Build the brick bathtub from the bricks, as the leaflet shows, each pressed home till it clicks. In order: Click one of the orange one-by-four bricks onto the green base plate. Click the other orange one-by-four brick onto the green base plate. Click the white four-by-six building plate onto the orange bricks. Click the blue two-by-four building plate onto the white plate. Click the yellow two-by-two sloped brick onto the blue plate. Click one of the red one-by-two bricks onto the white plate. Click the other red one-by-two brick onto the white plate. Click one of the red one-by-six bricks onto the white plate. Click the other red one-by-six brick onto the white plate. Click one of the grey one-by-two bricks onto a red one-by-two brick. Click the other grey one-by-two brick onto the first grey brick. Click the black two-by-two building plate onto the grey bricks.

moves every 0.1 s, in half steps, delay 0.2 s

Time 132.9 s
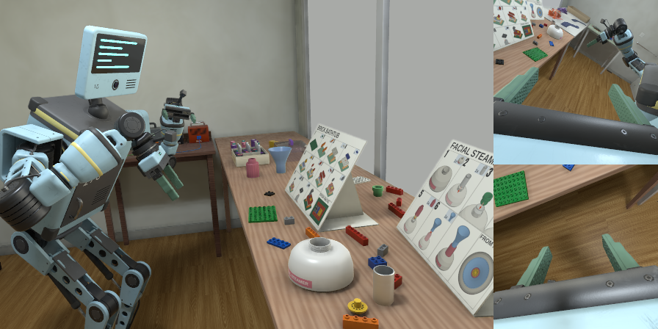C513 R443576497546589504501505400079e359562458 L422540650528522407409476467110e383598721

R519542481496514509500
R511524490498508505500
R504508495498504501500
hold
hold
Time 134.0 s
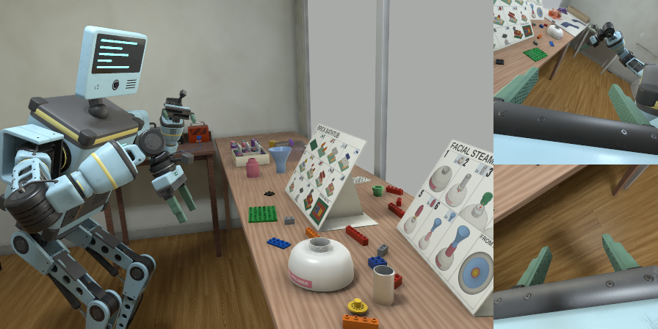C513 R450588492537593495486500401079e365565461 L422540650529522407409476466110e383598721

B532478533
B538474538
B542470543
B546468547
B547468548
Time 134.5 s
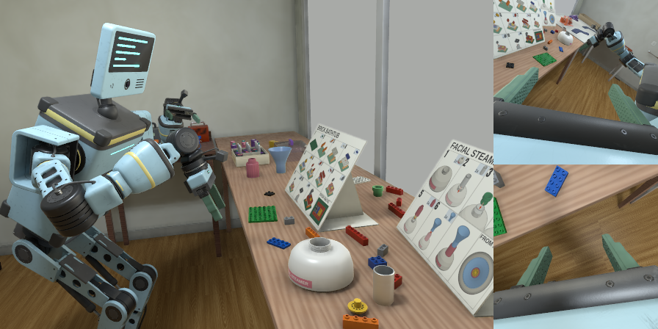C513 R478588492538593500500500400079e399565450 L430540645541522411414476454110e381598710

B548468548
B546468548
B543470545
B539473540
B534476535
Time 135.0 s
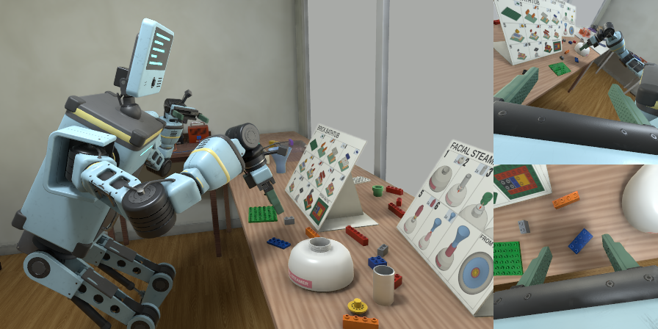C513 R513589498537593506517500401079e437565444 L440540641555522419423476441110e381598698

B528480529
R496498502500500500500 B520485521
B512491513
hold
hold
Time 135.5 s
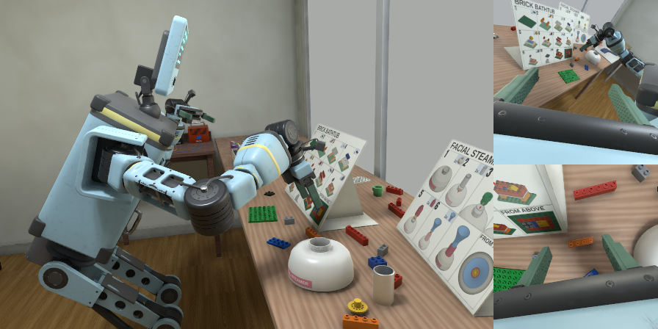C513 R537589505536593510528500404079e472565443 L448540638564522426430476432110e382598687

R498498501
hold
hold
hold
hold
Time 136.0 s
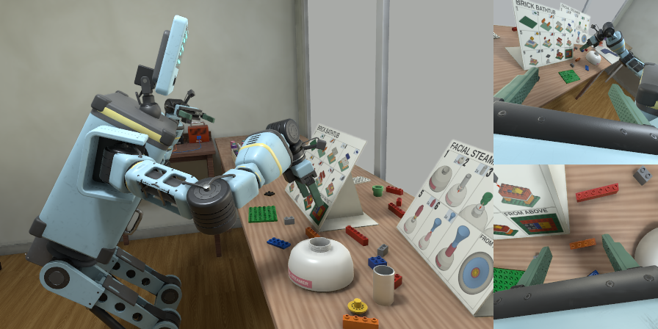C513 R536588505536593510528500404079e471565443 L447540639564522426430476432110e382598687

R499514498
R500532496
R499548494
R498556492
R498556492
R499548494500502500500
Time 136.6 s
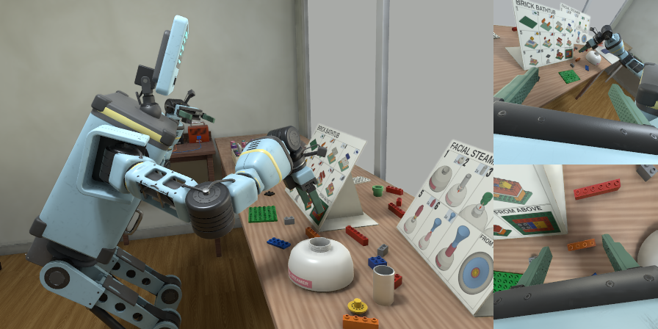C513 R536596504536593510528500404079e469568441 L447540639564522426430476432110e382598687

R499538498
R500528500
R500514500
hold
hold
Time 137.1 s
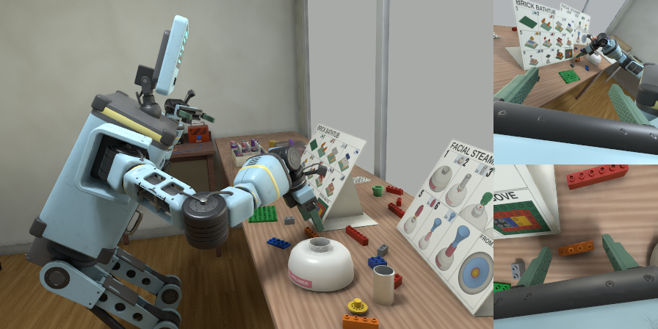C513 R536606503536593510527500404079e467572440 L447540639564522426430476432110e382598687

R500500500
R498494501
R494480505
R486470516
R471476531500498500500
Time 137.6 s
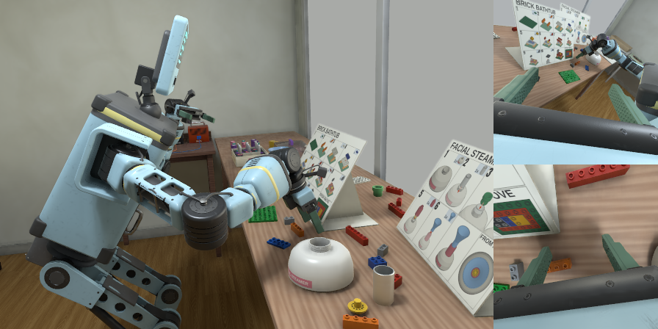C513 R536606503536593510527500404079e467571440 L447540639564522426430476432110e382598687

R464492539
R464506539500498500500
R471516531
R484524517
R495524507
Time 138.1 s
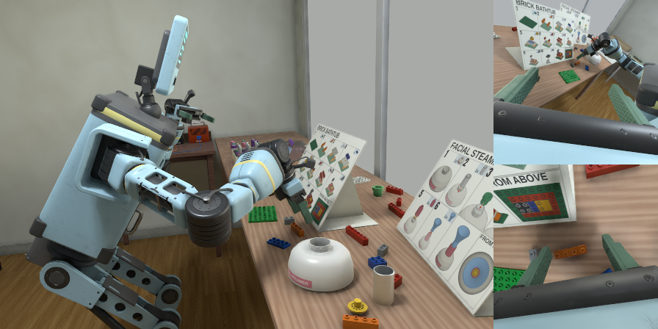C513 R528603511536593510528500404079e469572442 L447540639564522426430476432110e382598687

R497514504500498500500
hold
hold
hold
R502508499
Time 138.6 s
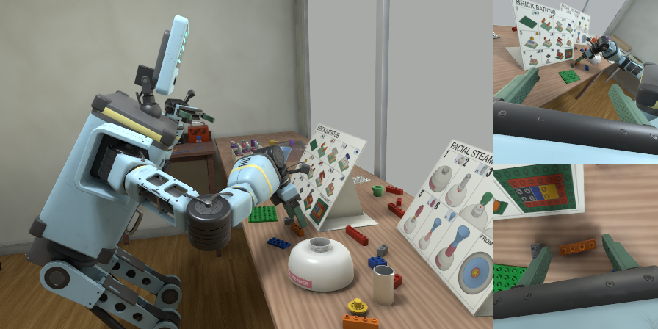C513 R526607514536593511529500404079e469574443 L447540639564522426430476432110e382598687

R502516499
R500524500
R500528500
R500524500
R500514500
R500508500
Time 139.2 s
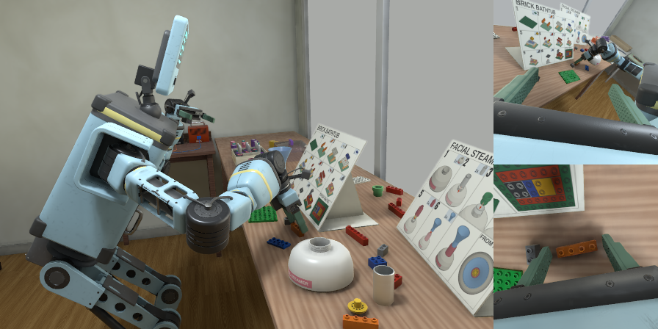C513 R526612514536593511529500404079e468576443 L447540639564522426430476432110e382598687

R500502500
hold
R500498500500500500460
R500500500500500500460
R500500500500500500460
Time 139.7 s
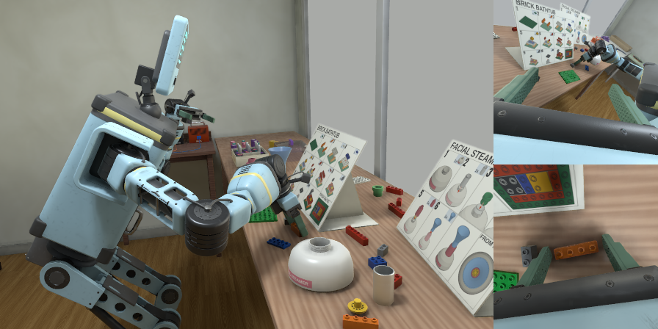C513 R526614514536593511529500404079e467577442 L447540639564522426430476432110e382598687

R500500500500500500460
R500498500500500500490
R496482502500500500490
R494462505500498500490
R489448510500488500500e508474498
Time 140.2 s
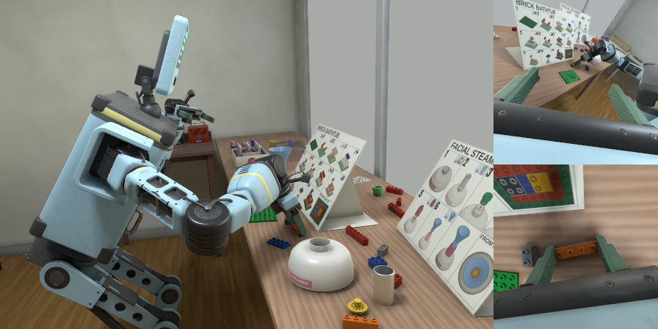C513 R526613514536593510529500404062e468576442 L447540639564522426430476432110e382598687

R487444514500474500500e507470496
R482440518500466500500
R480442526500464500500
R476450540500462500500
R470464550500462500500
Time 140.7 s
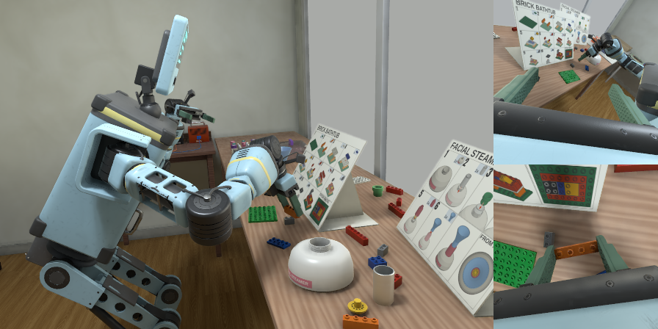C513 R522598517534593518548500412062e469570442 L447540639564522426430476432110e382598687

R467480558500462500500
R467492562500462500500
R467504567500464500500
R467508567500464500500
R469512566500462500500
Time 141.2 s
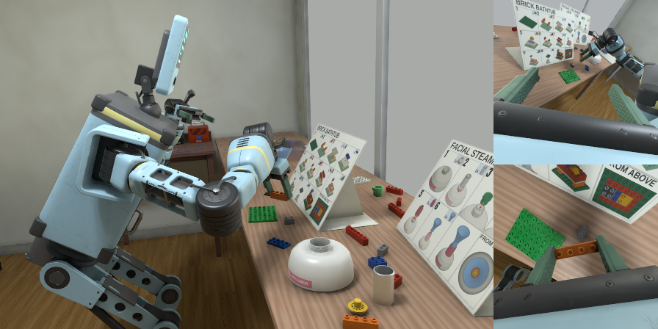C513 R514591532525593528576499435062e475568448 L447540639564522426430476432110e382598687

R471516565500462500500
R473522564501462502500
R474528566501462502500
R476534562500464500500
R479538559500464500500
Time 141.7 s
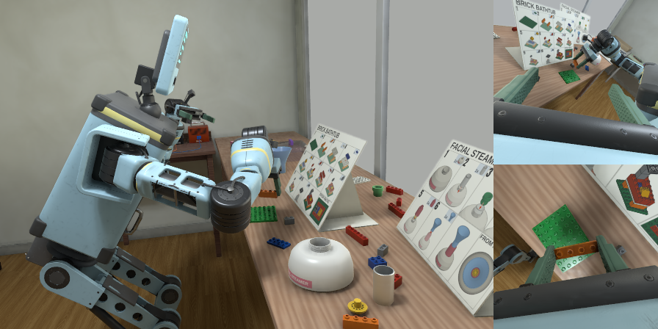C513 R505597552512593536595500469062e481573462 L447540639564522426430476432110e382598687

R483540550500466500500
R486538539500472500500
R492534527500482500500
R498526517500490500500
R499514507
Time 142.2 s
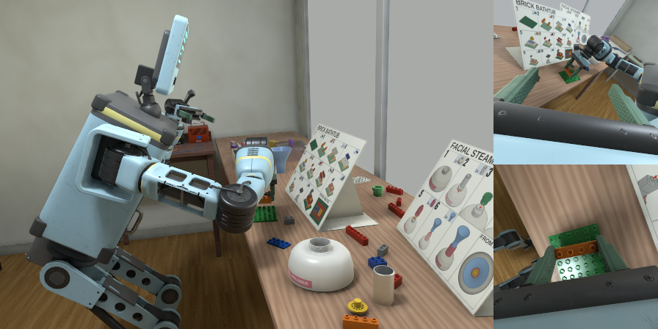C513 R501606564502593537600500495062e483577470 L447540639564522426430476432110e382598687

hold
R499500498500500500500
hold
R500502500
R500504500
R500508500501498502500
